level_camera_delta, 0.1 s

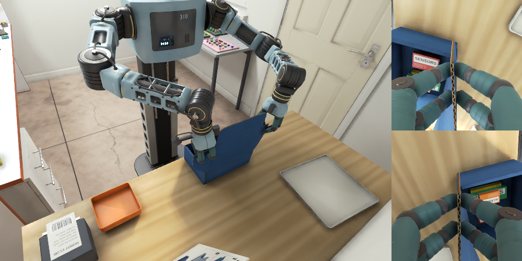R 56 539 489, 12 99 11, -32 -7 95, 0, tips 19 -4 129, 19 9 130, -19 9 129, -19 -4 129. L 294 538 637, -15 99 -6, 71 7 -70, 0, tips 19 2 130, 19 -10 130, -19 -8 130, -19 4 129. Base. Camera 1513, 4 66 75, 100 -5 0

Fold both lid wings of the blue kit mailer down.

R498499513498538501501t500519487i500467476m500468478r500531476 L489499507500462498500t500477484i500534476m500535473r500468475 B500500500
